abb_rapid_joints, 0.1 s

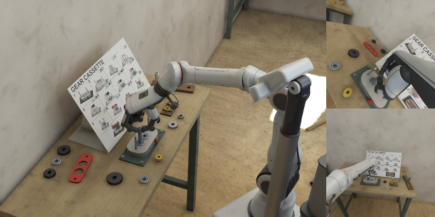R joints -19 -3 111 20 51 -70, 525 271 92, 4 3 -100, 54 84 5, 1, tips 25 50 154, 26 80 157, 9 64 89, -14 61 79, -31 59 72. Torso joints 325. Base. Camera -624 947 1246, 65 -44 -62, -57 -82 -1
MoveAbsJ [-19.3,-3.3,110.5,19.7,51.2,-70.0], vmax, fine, tool0;
g_MoveTo 0.8;
Set_thumb [25.3,49.9,154.0];
Set_index [26.3,80.1,156.6];
Set_middle [9.5,64.0,89.2];
Set_ring [-14.2,61.0,79.0];
Set_little [-31.4,59.4,71.9];
Set_torso [325.1];
Set_base [0.0,0.0,0.0];

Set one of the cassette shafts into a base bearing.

MoveAbsJ [-19.3,-3.3,110.5,19.6,51.2,-70.0], vmax, fine, tool0;
g_MoveTo 0.0;
Set_thumb [24.8,49.4,154.0];
Set_middle [9.5,64.1,89.2];
Set_ring [-14.4,61.3,78.6];
Set_little [-30.9,59.3,71.9];
